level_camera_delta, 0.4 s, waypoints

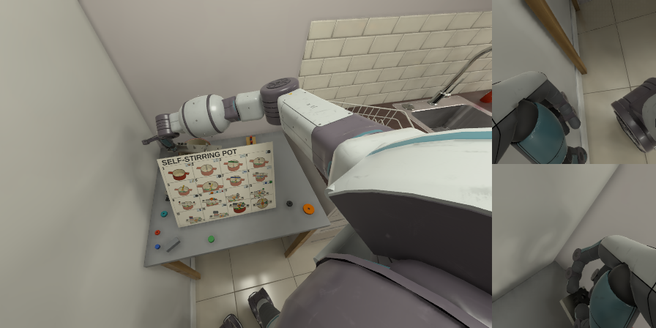R -395 645 628, -4 100 3, -53 -4 85, 0, tips 13 42 133, 37 69 133, 9 56 88. L -201 971 -176, 27 89 -36, 53 -45 -72, 30, tips 21 -33 153, 30 -83 154, 6 -83 155. Base. Head -36 51. Camera 1533, 0 78 63, 100 0 0

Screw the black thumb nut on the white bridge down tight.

R499500501500500500512t505493500i497511502m500500500 L500500500500500500501t500500500i500499500m500500500 B500500500
